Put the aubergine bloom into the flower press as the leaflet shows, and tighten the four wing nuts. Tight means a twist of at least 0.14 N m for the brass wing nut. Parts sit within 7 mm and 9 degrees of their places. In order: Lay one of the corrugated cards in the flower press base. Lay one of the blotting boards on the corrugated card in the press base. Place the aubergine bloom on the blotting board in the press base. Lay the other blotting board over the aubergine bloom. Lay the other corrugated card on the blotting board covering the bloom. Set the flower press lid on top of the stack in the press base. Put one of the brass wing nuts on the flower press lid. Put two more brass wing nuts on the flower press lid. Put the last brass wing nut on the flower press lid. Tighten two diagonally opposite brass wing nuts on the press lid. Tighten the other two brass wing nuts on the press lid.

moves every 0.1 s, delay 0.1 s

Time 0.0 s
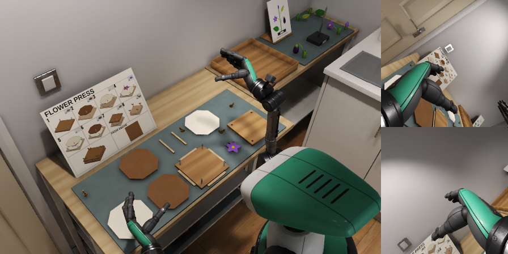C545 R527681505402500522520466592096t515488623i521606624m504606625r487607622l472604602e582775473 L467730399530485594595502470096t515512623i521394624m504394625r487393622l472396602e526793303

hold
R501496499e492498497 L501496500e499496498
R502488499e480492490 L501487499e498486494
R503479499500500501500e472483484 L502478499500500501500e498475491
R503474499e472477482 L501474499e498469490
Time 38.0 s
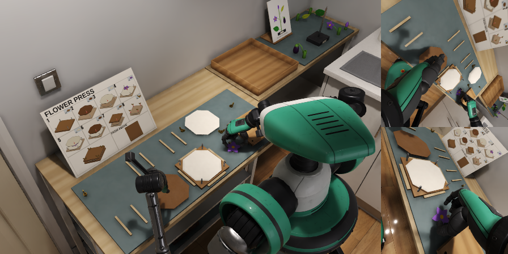C545 R547779499500600499401500515023t516520617i516574622m506543572r490540563l479540557e655726506 L483738441556524579547412493029t556396574i527357597m505347602r482355597l460379588e493763343

R501509500t500499500m500500497r500500497l500500498
R501511500i500500495m500500497r500500497l500501498
R500512499t500495492i500504485m500500505r500499503l500500502
R500512500t499492494i499510492r500500504
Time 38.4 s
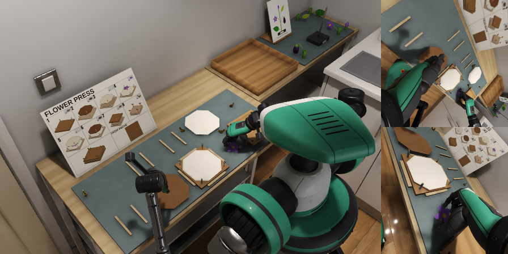C545 R547783499500600500401500515022t516521616i516572619m506543568r491540560l479540554e655727506 L483738441556524579547412493029t556396574i527357597m505347602r482355597l460379588e493763343

R500510500t501488503i499513504
R500508500i499507507r500500502l500500502
R500507500i499504504r500500502
R500505500t499498501i500501501l500500502
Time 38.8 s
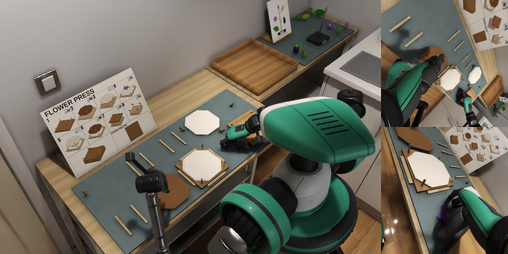C545 R547787499500600500401500515040t517509617i515584618m506544574r491540565l479540558e655728506 L483738441556524579547412493029t556396574i527357597m505347602r482355597l460379588e493763343

R500503500t498499500
hold
hold
Ll500501500
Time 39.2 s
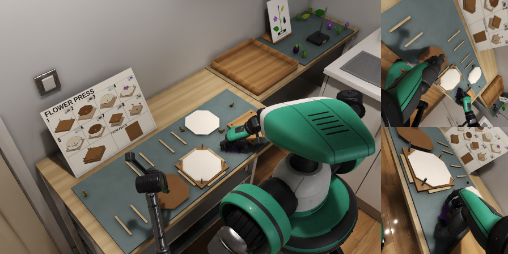C545 R547788499500600500401500515041t516508617i515586619m506544574r491540566l478540559e654729506 L483738440556524579547412493029t556396574i527357597m505347602r482355597l460379588e493763343

R501499501t499499501
R501497501t499501498i500498497 Ll500497497
R500498500t499503500i500497500m500500499
R500501500t500504499i500497500m500500497r499501498l501500498
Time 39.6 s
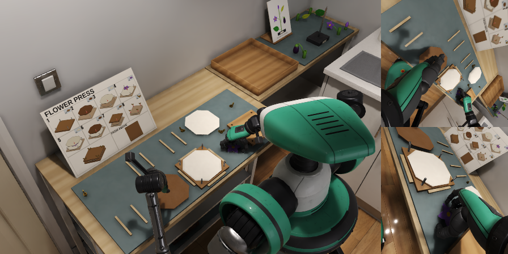C545 R547788499500600500401500515039t515509617i515584617m506544574r491540566l478540559e655728506 L483738441556524579547412493029t556396574i527357597m505347602r482355597l461379587e493763343

R500503499t500503499i500498500r500500497 Ll500500499
R500503500t500503492i500498492m500500501r500500501l500499501
R500503500
R500503500t501500500i500499500m500500501r500500501l500500501 Ll499497496
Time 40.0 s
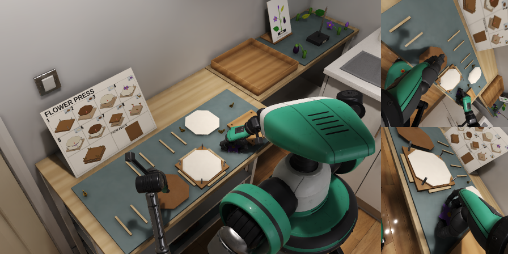C545 R547789499500600500401500515033t515514610i515580611m506543573r490540565l479539559e654729506 L483738441556524579547412493029t556396574i527357597m505347602r482355597l461380589e493763343

R500503500t501500498i501499497m500500501r500500501
R500503500t500501500i500498499 Ll499497496
Rt500502499i500498498m500500498r500501498l500500498
Rt500501497i500499497m500500501r500501500l500500501
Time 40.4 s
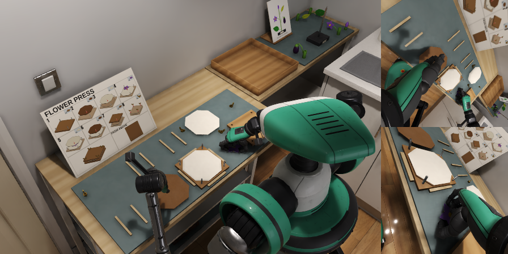C545 R547790499500600500401500515032t515514610i515579611m506544574r490540566l479539559e654729506 L483738441556524579547412493029t556396574i527357597m505347602r482355597l461380588e493763343

Rt500501500i500499499m499500500l500500501
Ri500499500m500500498r500500499l500500499
Rt500502500i500498499r500500497
Rm501500497l501500497
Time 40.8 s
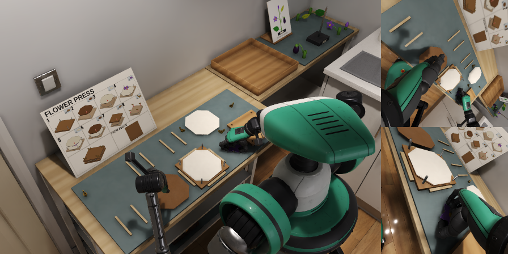C545 R547790499500600500401500515031t515515610i516578609m506544572r490541564l478539558e654729506 L483738441556524579547412493029t556396574i527357597m505347602r482355597l461380588e493763343

Rm500500497r500500497
R500499500l500501498
R500497500t500502498i500498499
R500494500m500500499r499501499
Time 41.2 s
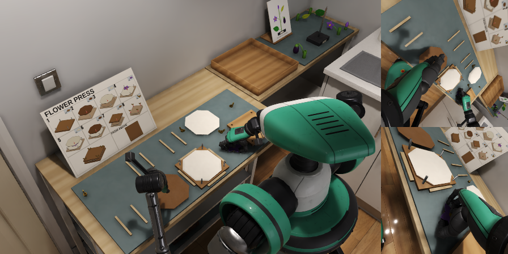C545 R547790499500600500401500515030t515516608i516577608m506544569r491541561l479540555e654729506 L483738441556524579547412493029t556396574i527357597m505347602r482355597l461380588e493763343

R500490500
R499485499t501502499
R497481497
R491480493500502500500t501503499i501496500
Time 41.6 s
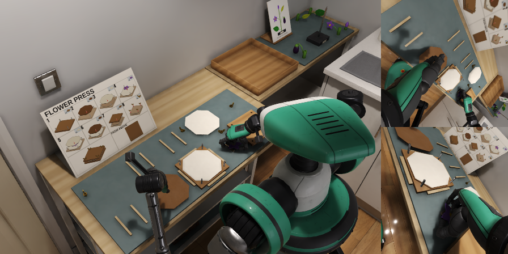C545 R546784499500600500401500515029t516517607i516577607m506544568r490541561l478540555e654728506 L483738441556524579547412493029t556396574i527357597m505347602r482355597l461379588e493763343

R484482489500505500500
R475488483500508500500
R468494478500509500500
R462498475500511500500t500502499i500498499e449526508
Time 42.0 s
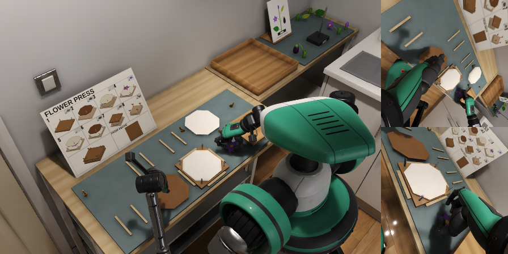C545 R537779493500600500403500524024t517519606i517573608m506544568r490541561l478540555e643734509 L483738441556524579547412493029t556396574i527357597m505347602r482355597l461379588e493763343

R462500474500511500500t500501500i500498500m500500506r500499505l501499504e445524504
R474499483500508500500t500503500i500495500
Rt500503501
R500500500t500505500i500495500l500500501
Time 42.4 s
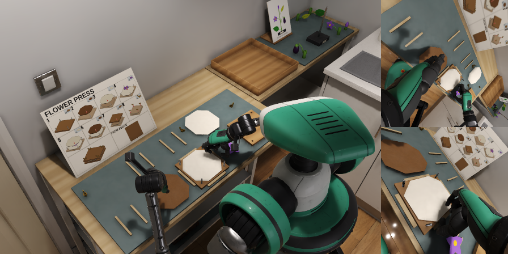C545 R526779486501600500406501535019t516522606i517569607m506543574r490540565l479539559e628741510 L483738441556524579547412493029t556396574i527357597m505347602r482355597l461379588e493763343

Rt501504500i501495500
Rt501503500
Rt501503500i501495500
Rt500503500i500496501
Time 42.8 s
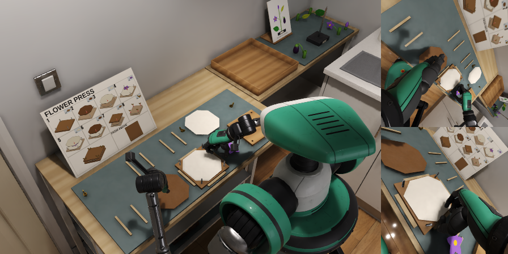C545 R527779486500600500406500535012t517527607i518563607m506543574r490540566l479539559e629741510 L483738441556524579547412493029t556396574i527357597m505347602r482355597l461379588e493763343

Rt500503500i500496501
Rt500504500i500495500
Rt500504500i500494500
Rt500504500i501494500
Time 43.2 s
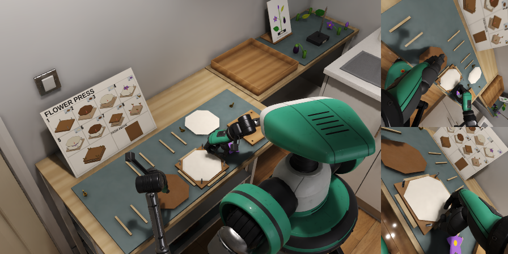C545 R527779486500600500406500535004t517531607i518558608m506543574r490540566l479539559e629741510 L483738441556524579547412493029t556396574i527357597m505347602r482355597l460379588e493763343

Rt500504500i501494500 Ll500501500
Rt500503500i501495499
Rt500503500 Ll500497497
R500499500t500499500i499508500 Ll499496495
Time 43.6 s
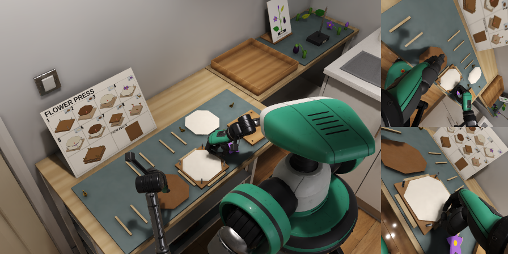C545 R527779486500600500406500535000t517536607i519551608m506543574r490540566l479539559e629741510 L483738441556524579547412493029t556396574i527357597m505347602r482355597l461381590e493763343

R500496500t500493500i498514500
R500493500500499500500t500487500i498516500
R502490501500494500500t499485501i498517499
R505490504500488500500t498486504i497517505
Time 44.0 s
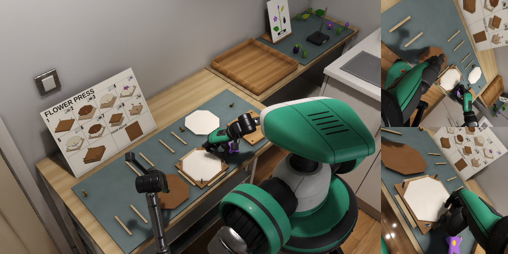C545 R527777486500600500405500532018t517524607i517570608m506544574r490540566l479539559e629740510 L483738441556524579547412493029t556396574i527357597m505347602r482355597l461380588e493763343

R509491507500479500500t497485510i498515511
R513493509500472500500i499509509
R515496511500466500500i500504505
R516498512500462500500
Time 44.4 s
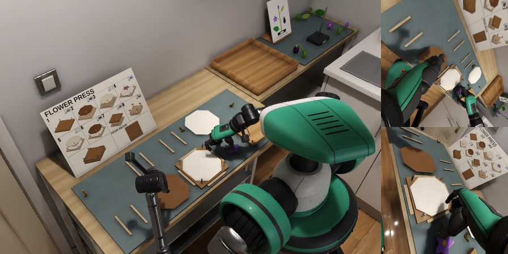C545 R531774489501600500400501496041t514509617i515585618m506544574r490540566l479539559e637734511 L483738441556524579547412493029t556396574i527357597m505347602r482355597l461380588e493763343

R516499513500461500500t500499501i500501500
R516498513500461500500t501499501
R516499512500460500500
R516499511500460500500
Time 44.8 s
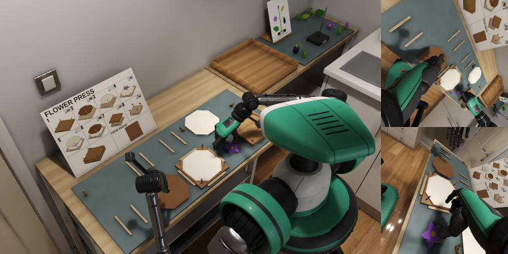C545 R538774494501600500416501445042t515508618i515586618m506544574r490540566l479539559e640731511 L483738441556524579547412493029t556396574i527357597m505347602r482355597l461380588e493763343

R516499511500460500500
R517499511500460500500
R517500511500460500500
R517500511500461499500e479500504
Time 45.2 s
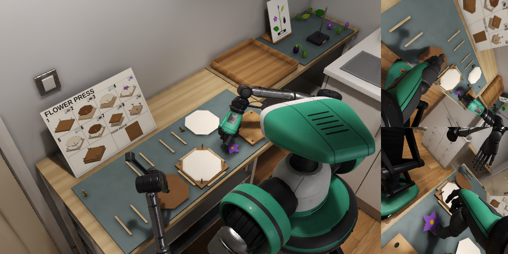C545 R545773499499600500458500409042t515508618i515586618m506544574r490540566l479539559e634733512 L483738441556524579547412493029t556396574i527357597m505347602r482355597l460379588e493763343

R515500510500465499500e480498504
R513500509501470499500
R509500506501478499500
R506500504501486499500
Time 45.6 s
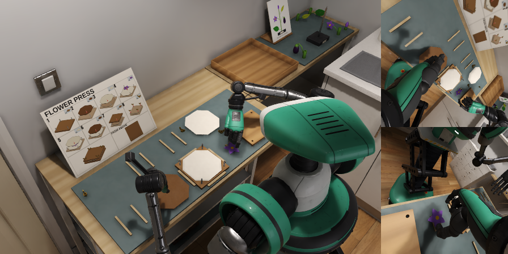C545 R550773502500600500499500400042t515508618i515586618m506544574r490540566l479539559e627733513 L483738441556524579547412493029t556396574i527357597m505347602r482355597l460379588e493763343

hold
R501500501500498500500
hold
hold
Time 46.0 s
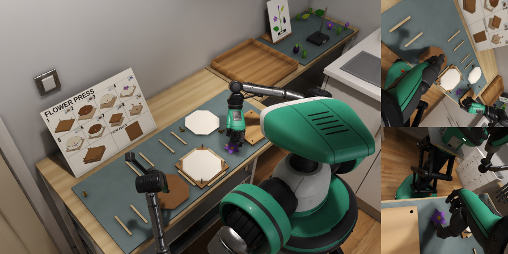C545 R551773503500600500504500400042t515508618i515586618m506544574r490540566l479539559e626733513 L483738441556524579547412493029t556396574i527357597m505347602r482355597l460379588e493763343

R500503499
R501506499500502500500
R501511499500503500500
R501515500500504500500
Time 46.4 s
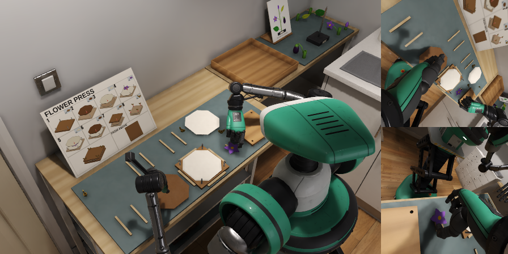C545 R551776503500600500502500400042t515508618i515586618m506544574r490540566l479539559e627733513 L483738441556524579547412493029t556396574i527357597m505347602r482355597l460379588e493763343

R500519499500504500500
R500519499500503500500
R500517500
R500515500500501500500 Ll500501500
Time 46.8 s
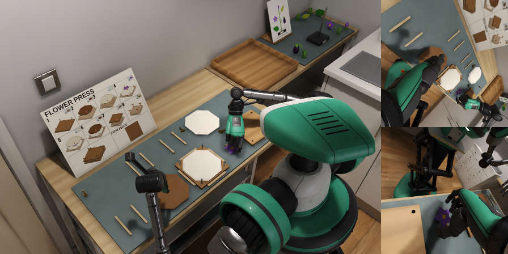C545 R551783502500600500498500400042t515508618i515586618m506544574r490540566l479539559e628736512 L483738441556524579547412493029t556396574i527357597m505347602r482355597l460379588e493763343

R500512500
R500510500 Ll500497497
R500508500
R500506500
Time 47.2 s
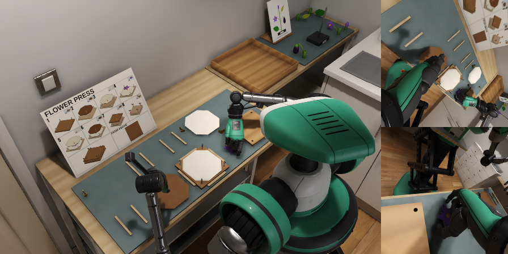C545 R551788502500600500498500400042t515508618i515586618m506544574r490540566l479539559e628737512 L483738441556524579547412493029t556396574i527357597m505347602r482355597l461379587e493763343

R500503500 Ll500500499
R500503499
hold
Ll499497496
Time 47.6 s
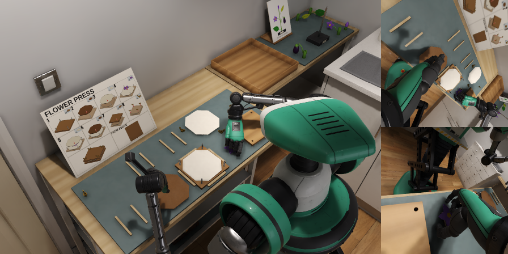C545 R551788502500600501498501400042t515507618i515586618m506544574r490540566l479539559e628737511 L483738440556524579547412493029t556396574i527357597m505347602r482355597l461380589e493763343

R501503500
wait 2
R500500500t500501500
R500498500t500502497i500498498
R500499500t500504500i500496500m500500499
R500500500t500504500i500496500m500500497r500500498l500500498
